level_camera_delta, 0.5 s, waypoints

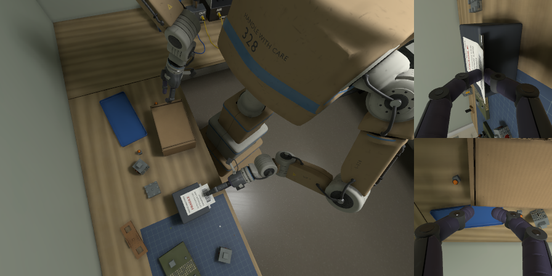R -102 648 431, -29 95 -10, 33 0 -94, 22, tips 0 -20 146, 0 19 146. L 83 745 62, -82 42 -38, 38 91 18, 0, tips 0 5 145, 0 -7 146. Base. Camera 828, 9 93 36, 100 -10 0

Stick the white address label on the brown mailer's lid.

R500500500500500500501i500500500 L501493500500500500500t500489495i500517491 B500500500
